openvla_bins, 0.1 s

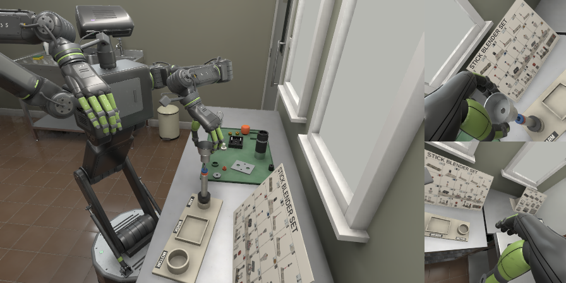R -273 -55 623, -3 86 51, 78 35 -53, 96, tips 15 -12 123, 21 106 124, 4 106 125, -13 107 122, -28 104 102. L -22 14 829, -2 86 52, -87 -27 42, 49, tips 16 -14 124, 24 -78 125, 6 -78 125, -10 -43 55, -22 -42 51. Base. Camera 721, 3 -86 -51

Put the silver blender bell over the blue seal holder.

128 128 128 128 128 128 255 128 128 128 128 128 128 128 128 128 128 128 128 128 128 128 127 131 130 128 128 128 91 128 128 128 128 128 128 128 128 128 128 128 128 128 128 128 128 128 128
